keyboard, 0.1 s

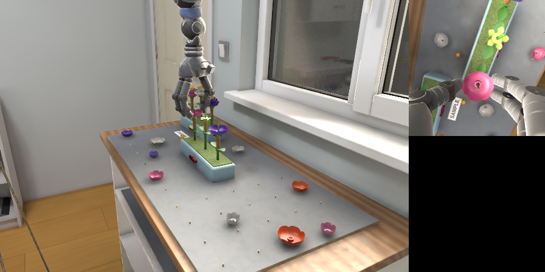R -31 295 1051, 1 100 -2, -75 -1 -66, 50, tips 0 -37 176, 15 36 178, -15 36 178. Base. Camera 469, 0 35 94, 100 0 0

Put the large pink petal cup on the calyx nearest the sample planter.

> x15
